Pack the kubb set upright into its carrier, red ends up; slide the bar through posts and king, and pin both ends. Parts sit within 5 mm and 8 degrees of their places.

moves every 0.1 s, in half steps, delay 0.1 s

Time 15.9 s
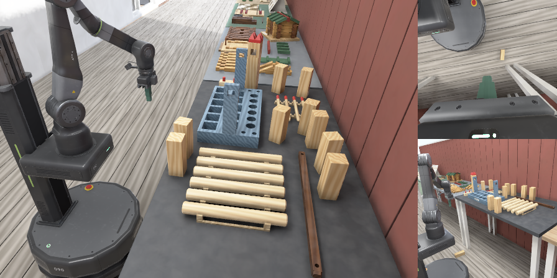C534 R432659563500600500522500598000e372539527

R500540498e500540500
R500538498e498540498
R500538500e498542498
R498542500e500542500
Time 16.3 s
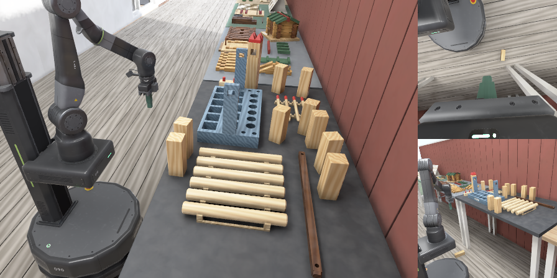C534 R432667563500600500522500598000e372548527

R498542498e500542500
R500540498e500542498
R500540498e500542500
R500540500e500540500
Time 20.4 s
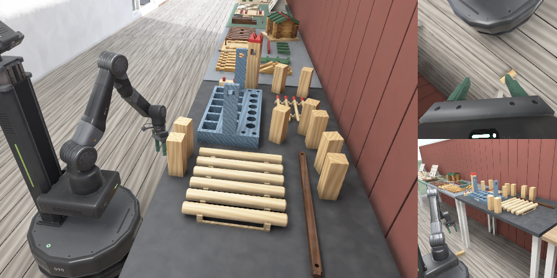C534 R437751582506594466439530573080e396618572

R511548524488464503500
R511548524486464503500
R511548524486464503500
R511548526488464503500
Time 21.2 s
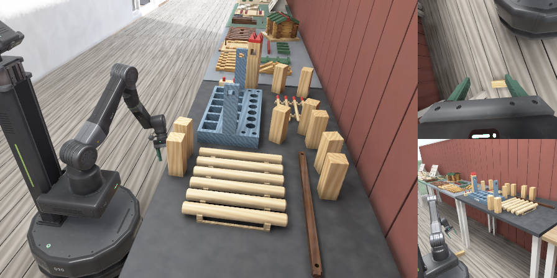C534 R442771593521587455411536528080e399639593

R513544525488464503500
R513546525488464503500
R513546527486464503500
R513548527486466503500
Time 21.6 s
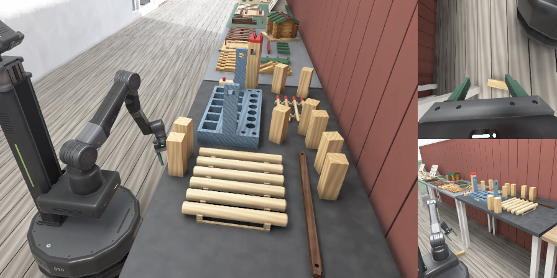C534 R445781598532583453407536500080e399651600

R513546527486466503500
R513548527486464505500
R513548525488464505500
R511546524488466503500
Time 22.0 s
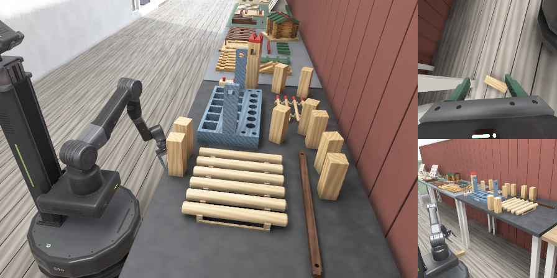C534 R448791605541578454409531472080e399663605

R509546518488468503500
R506550510488468503500
R504554504488466503500
R502558504488466505500
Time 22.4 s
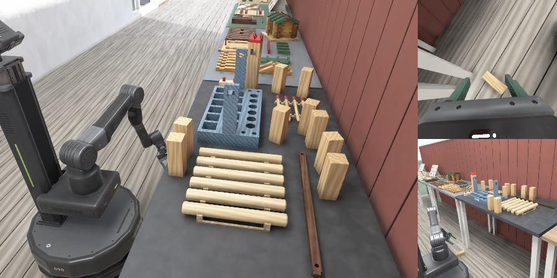C534 R450804608552575459420525445080e400674609

R502560502488466505500
R504560502486464503500
R502562502486464503500
R502564502486464505500
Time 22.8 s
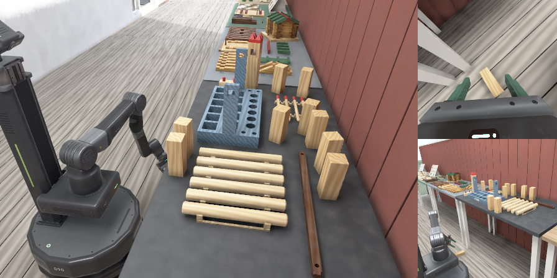C534 R450817609560572465437515424080e401687610

R502566502488464505500
R502566504488466505500
R500566504488466503500
R502558502490470502500
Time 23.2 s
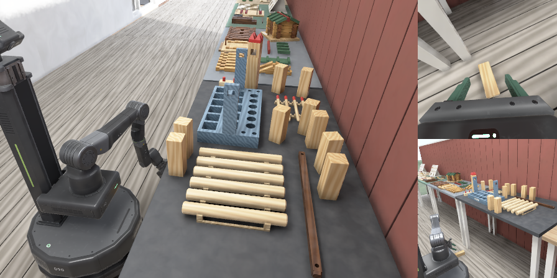C534 R451830609565571473456506411080e404701610

R502548502492476502500
R500534502494486502500
R498524500498492502500
R500512500500496500500
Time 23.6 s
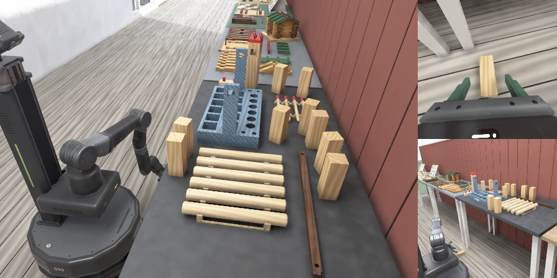C534 R451840610567571479470500405080e406709609

hold
R500498502
hold
R500500500
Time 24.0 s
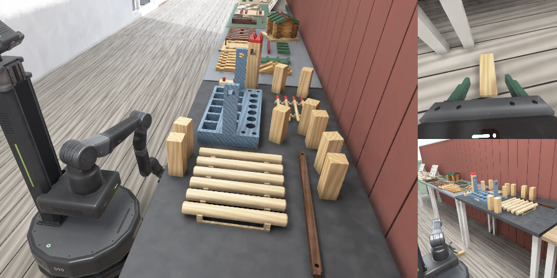C534 R451840610568571480471500404080e406710609

R500506500
R500516500
R500530500
R500542500
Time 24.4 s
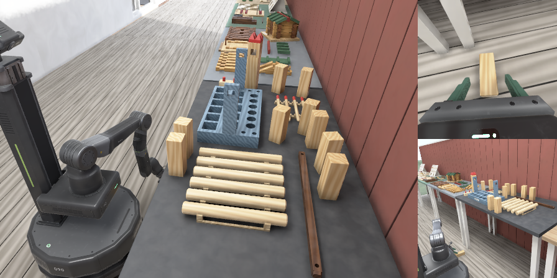C534 R451844610568571479471500404080e405713608

R500546500
R498546500
R498546502
R500542502
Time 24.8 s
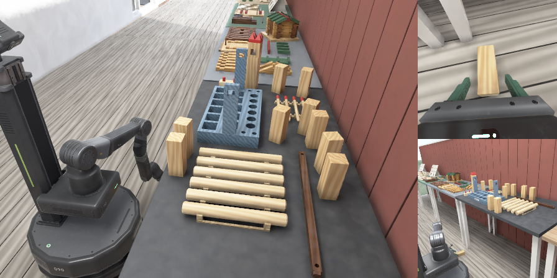C534 R451853610568571479471500404080e404724607

R500532500
R500522500
R500510500
hold
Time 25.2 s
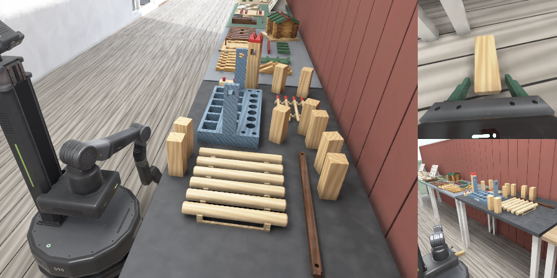C534 R451860610568571479471500404080e403730605

hold
R500498500500500500460
R500498500500500500460
R500498500500500500460
hold
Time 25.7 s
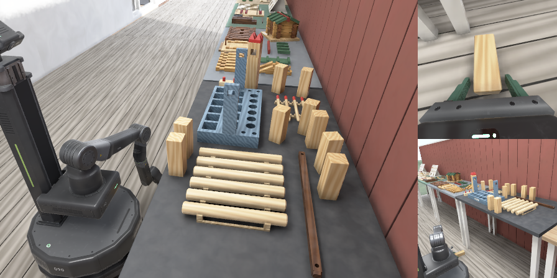C534 R451860610568571479471500404058e403730605

R500500500500500500460
R500500500500500500490
R500500500500500500490
R500500500500500500490
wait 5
R500490500
R500478500
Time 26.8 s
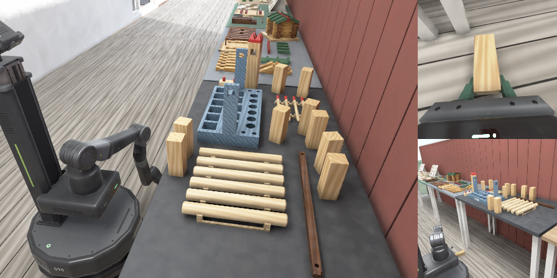C534 R451859610567571479471500404050e403729606

R500458500500506500500
R500440498498512500500
R498418496496522502500
R498404494496530504500
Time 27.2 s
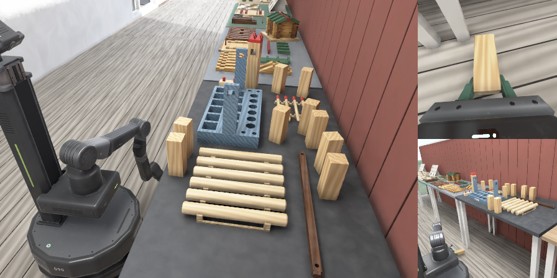C534 R451847609564572473462499407050e403717609

R496396494496534506500
R494394492496536508500
R494396494496536510500
R494400494499536512500
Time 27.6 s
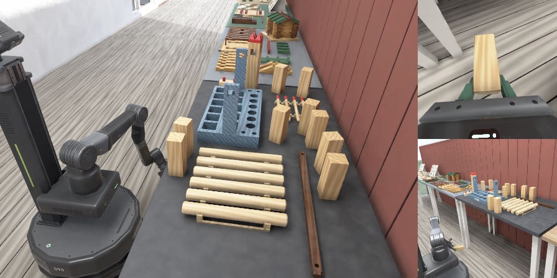C534 R450826608551575457440494420050e401696611

R494402496499536514500
R494402496501536514500
R492404496505536514500
R492408498507534516500
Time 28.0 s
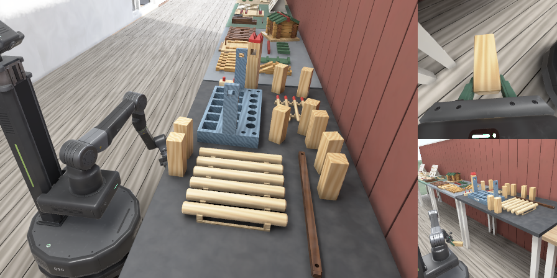C534 R448803607527581448421488440050e402677608

R492410500509532518500
R494410500511532518500
R492410500513532517500
R492412498515530517500
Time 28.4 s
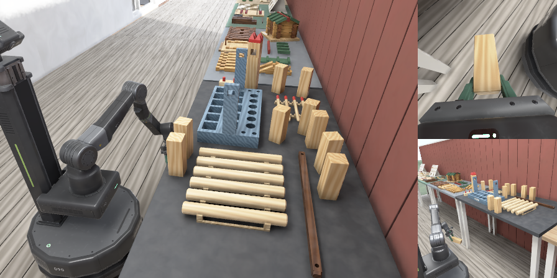C534 R446787607507587451412482457050e405659601

R487418485517528515500
R483426467519528515500
R478434455521528515500
R478438449523526513500
